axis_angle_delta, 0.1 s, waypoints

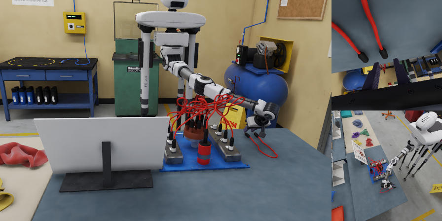R 671 363 47, -69 -6 -72, 7 -100 1, 32. Base. Camera 1907 -282 605, -93 14 -33, 14 99 4

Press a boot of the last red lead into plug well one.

position: 0.0 0.0 0.1; rotation: 0.02 -0.93 -0.36 0.8
base: 0.0 0.0 0.0
